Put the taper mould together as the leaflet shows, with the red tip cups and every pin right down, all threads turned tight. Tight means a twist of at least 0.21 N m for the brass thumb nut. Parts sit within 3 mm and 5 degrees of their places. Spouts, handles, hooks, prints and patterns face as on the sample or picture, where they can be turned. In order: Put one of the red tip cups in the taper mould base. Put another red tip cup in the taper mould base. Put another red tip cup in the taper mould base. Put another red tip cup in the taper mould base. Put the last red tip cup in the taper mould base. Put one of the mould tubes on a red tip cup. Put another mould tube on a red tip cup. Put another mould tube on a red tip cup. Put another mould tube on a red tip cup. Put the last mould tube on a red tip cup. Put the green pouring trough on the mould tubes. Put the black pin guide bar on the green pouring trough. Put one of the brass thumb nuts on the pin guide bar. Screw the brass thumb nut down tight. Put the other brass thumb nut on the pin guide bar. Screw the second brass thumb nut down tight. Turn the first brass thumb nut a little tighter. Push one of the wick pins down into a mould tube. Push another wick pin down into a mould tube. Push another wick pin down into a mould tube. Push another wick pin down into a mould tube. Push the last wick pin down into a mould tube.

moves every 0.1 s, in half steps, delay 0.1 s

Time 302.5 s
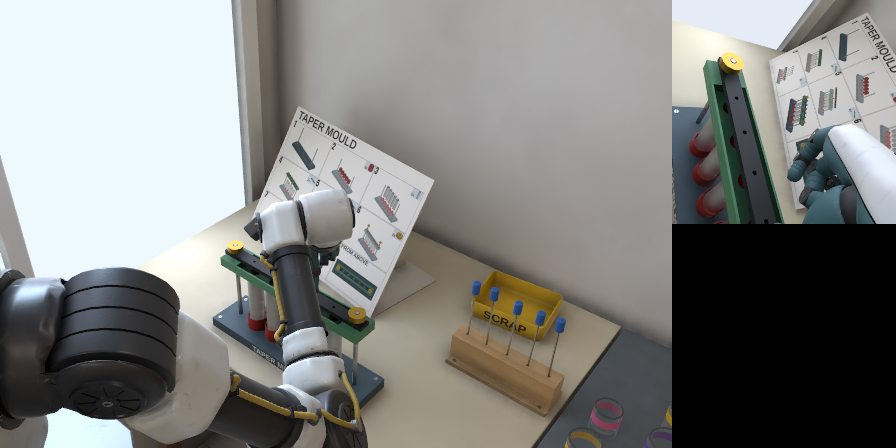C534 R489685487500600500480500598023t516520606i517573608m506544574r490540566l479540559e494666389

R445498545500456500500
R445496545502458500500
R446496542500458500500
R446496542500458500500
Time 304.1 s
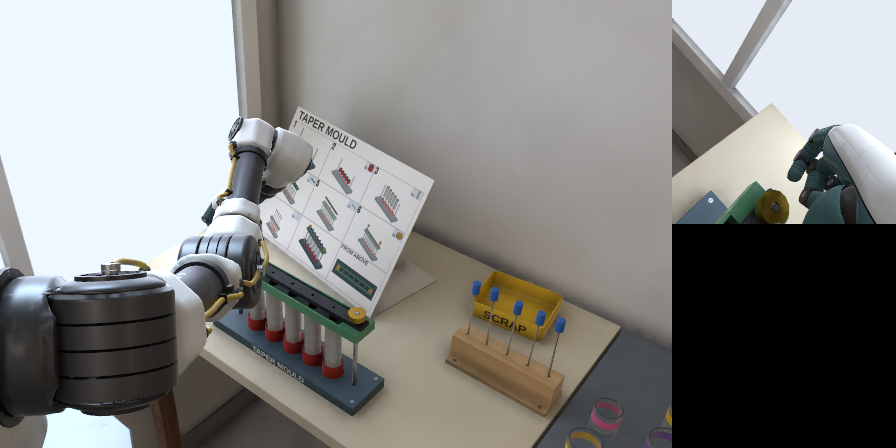C534 R458688514500600499409500541023t516520606i517573608m506544574r490540566l479540559e465638430

hold
hold
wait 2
R499494494
hold
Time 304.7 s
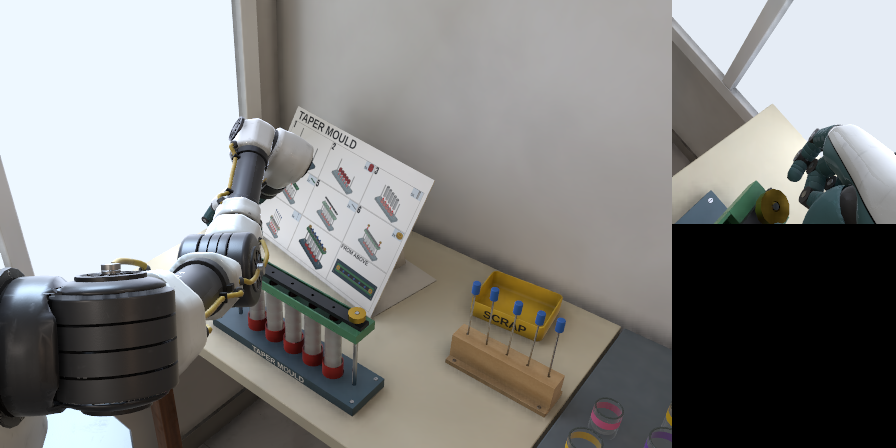C534 R458688514500600500409500541023t516520606i517573608m506544574r490540566l479540559e465639430

hold
hold
R498510496500502500500
R498522496500506500500t501502500
R498526496t500504499i500497499m500500499
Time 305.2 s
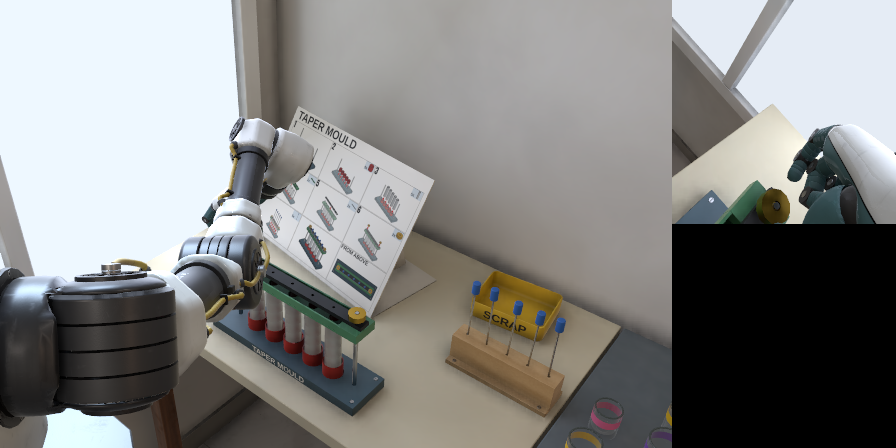C534 R458689514500600499409500542023t516520606i517573608m506544574r490540566l479540559e465640429

R498520498t500503500i500497500m500500501
Rt500504499i500496499m500500499r500500499
Rt500499500i500500501m500500501r500501500
Rt501502499i501497499m500500499r500500499
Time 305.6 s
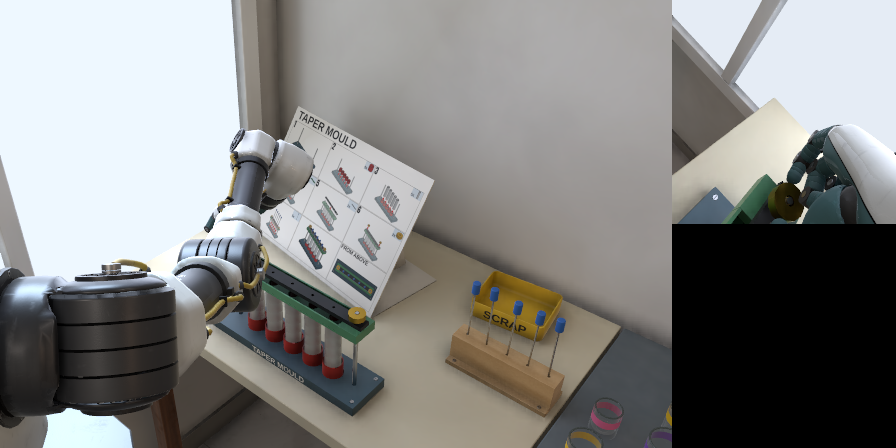C534 R458693514500600499410500544017t516524606i517570607m506544574r490540566l479540559e465640429

Rt501506499i501494498m500500497r500500497l500500497
Rt501512497i502488496r500500497
Rt501512496i502489496m500500497r500500497
R498496496t501514496i502489496m500500497r500500497l501501498
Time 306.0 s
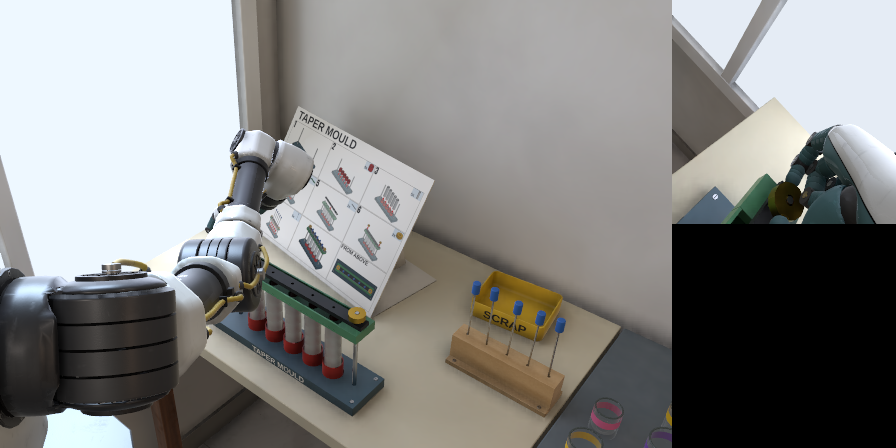C534 R458693514500600499410500544014t517526606i518566606m506544571r490540563l479540556e465640429

R498496496500506500500t501510497i501492497m500500497l501501498
R498498496500516500500t501511496i501491496m500500497r500500497l501501498
R498498496500530500500t501512495i501489495m500500497l500500498
R498498496502546500500t502510496i502490496m500500497r500501497l500500498
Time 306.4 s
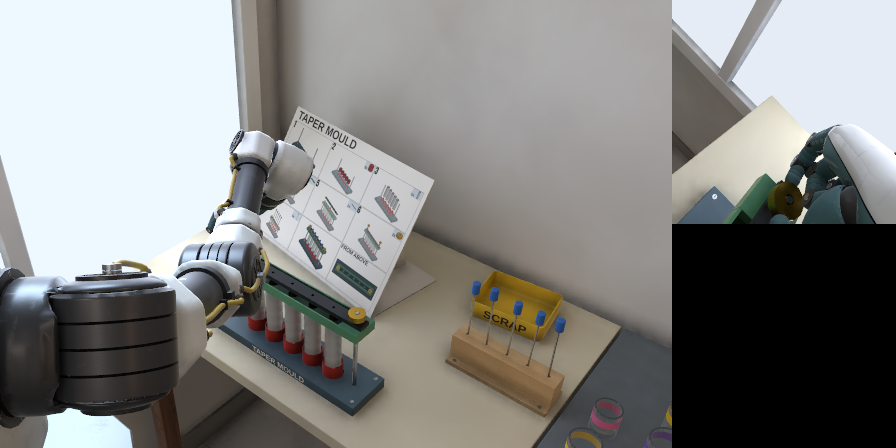C534 R458693514500600499413500550013t516527606i517567607m506544567r490540560l479541554e465644426

R498498496502558500500t503512495i502489496m500500497l500500498
R498498496500562500500t504513495i502489495l500501498
R498498496500562500500m500501498r499501499
R500498496500562500500
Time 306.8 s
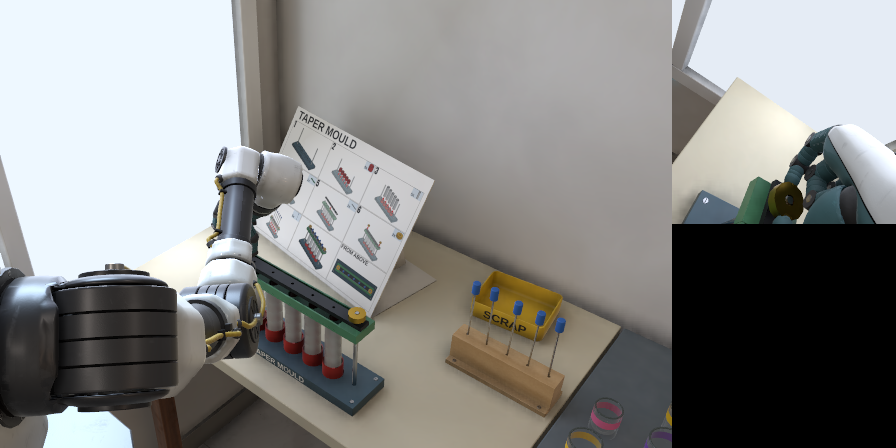C534 R458693514500600500437500577012t514527606i518566607m506544564r490541557l479541551e463655418

R500498496500564498500r500501499
R500498498500564498500
R500498498500556498500
R500496496500540500500
